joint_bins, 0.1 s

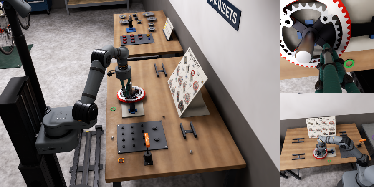R joints 5 -67 41 76 -20 73 3, 419 376 61, 0 0 -100, 62 -78 0, 12. Torso joints 722. Base. Camera 449 -1100 1070, 4 82 -57, 100 -8 -5

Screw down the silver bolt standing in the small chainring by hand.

128 128 128 128 128 128 169 18 128 128 128 128
